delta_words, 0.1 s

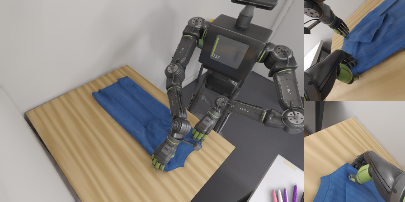R 114 859 381, 2 100 3, -66 3 -75, 26, tips 15 26 124, 21 67 126, 4 67 126, -12 68 121, -28 70 109. L 300 859 553, -4 100 -5, 72 6 69, 25, tips 15 -26 124, 21 -67 125, 4 -67 125, -12 -68 121, -27 -70 109. Base. Camera 875, 5 74 68, 100 -6 0

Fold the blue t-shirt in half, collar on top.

R left 1 down 3 away 1 tipaway 1 tipright 1 open 1t501500499i500501499m500501499r500500500l500500500 L right 1 down 3 tipaway 0 close 11t501489498i500504500m500503499r500505500l500505500 B500500500
